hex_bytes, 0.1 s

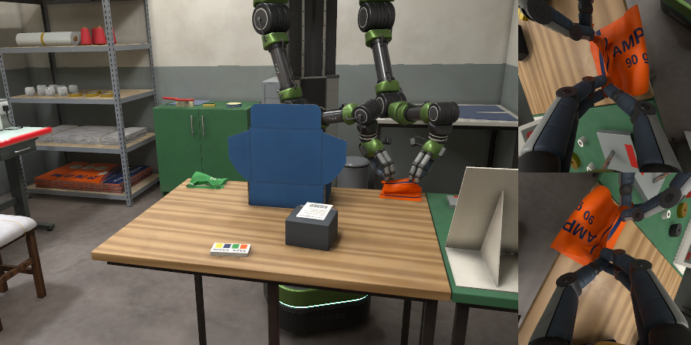R 431 479 1459, 42 81 -41, 30 -55 -78, 0, tips 0 -2 145, 12 2 147, -12 4 147. L 522 480 1436, -52 81 -26, 56 55 62, 0, tips 0 6 146, 12 -5 148, -12 -4 147. Base. Camera 1344, -1 30 96, 100 2 0

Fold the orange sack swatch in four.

800800800800800800FF2800800800800800800800800800800800800800800800FFF800800800800800800800800800800800800
